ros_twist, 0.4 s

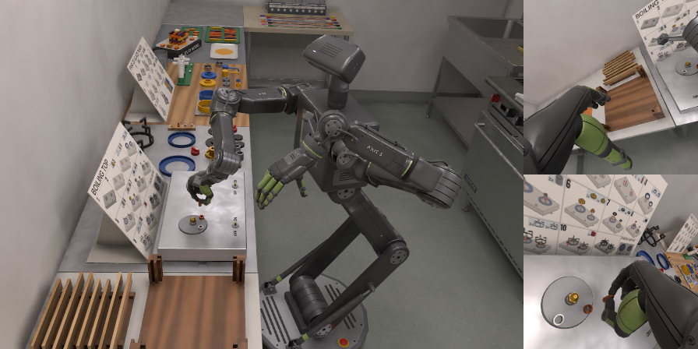R 478 44 116, -2 -1 -100, 54 -84 0, 0, tips 18 35 106, 19 55 108, 6 45 63, -10 43 56, -22 41 51. L 333 376 353, 0 0 -100, -100 0 0, 96, tips 15 12 123, 21 -106 124, 4 -106 125, -13 -107 122, -28 -104 102. Base. Camera 706 1287 1060, -27 -79 -55, -95 29 5

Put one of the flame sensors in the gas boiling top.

right_twist: {linear: {x: 0.003, y: 0.057, z: -0.033}, angular: {x: 0.00, y: 0.00, z: 0.00}}
right_gripper: {position: 0.000}
right_thumb: {thumb_x: -0.002, thumb_y: -0.004, thumb_z: 0.003}
right_index: {index_x: 0.000, index_y: 0.004, index_z: 0.002}
right_middle: {middle_x: 0.000, middle_y: 0.000, middle_z: 0.000}
right_ring: {ring_x: 0.000, ring_y: 0.000, ring_z: 0.000}
right_little: {little_x: 0.000, little_y: 0.000, little_z: 0.000}
left_twist: {linear: {x: 0.000, y: -0.001, z: 0.000}, angular: {x: 0.00, y: 0.00, z: 0.00}}
left_gripper: {position: 0.096}
left_thumb: {thumb_x: 0.000, thumb_y: 0.000, thumb_z: 0.000}
left_index: {index_x: 0.000, index_y: 0.000, index_z: 0.000}
left_middle: {middle_x: 0.000, middle_y: 0.000, middle_z: 0.000}
left_ring: {ring_x: 0.000, ring_y: 0.000, ring_z: 0.000}
left_little: {little_x: 0.000, little_y: 0.000, little_z: 0.000}
cmd_vel: {linear: {x: 0.000, y: 0.000}, angular: {z: 0.000}}
